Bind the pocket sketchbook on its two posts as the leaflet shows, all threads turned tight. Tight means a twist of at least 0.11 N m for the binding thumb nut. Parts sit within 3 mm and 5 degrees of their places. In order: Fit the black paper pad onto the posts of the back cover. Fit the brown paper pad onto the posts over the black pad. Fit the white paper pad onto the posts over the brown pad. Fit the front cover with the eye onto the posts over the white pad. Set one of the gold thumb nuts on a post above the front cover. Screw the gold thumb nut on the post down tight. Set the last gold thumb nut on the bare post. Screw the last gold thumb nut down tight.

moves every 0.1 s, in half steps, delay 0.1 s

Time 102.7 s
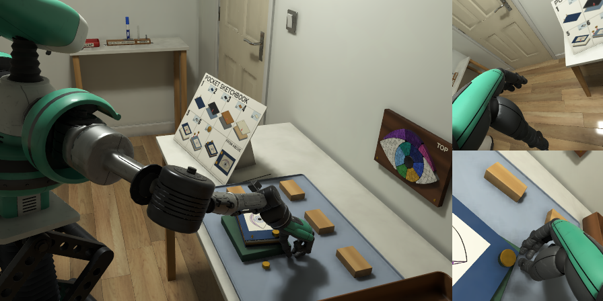C527 R549687474500600500595500532004t515537624i523557626m506557625r490540566l479539559e484599403 L361596627501600500431500427096t515512623i521394624m504394625r487393622l472396602e298609578

Rt500488500i500512500m500512500
Rt500492500
hold
hold
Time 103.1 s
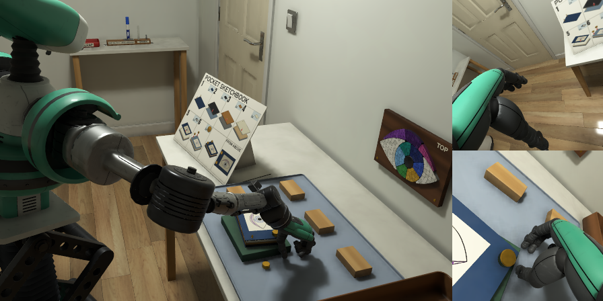C527 R549687474500600500595500532030t515525624i523570625m506569625r490540566l478539559e484599403 L361596627501600500431500427096t515512623i521394624m504394625r487393622l472396602e298609578

hold
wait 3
R501482499
R503464497
R504462496
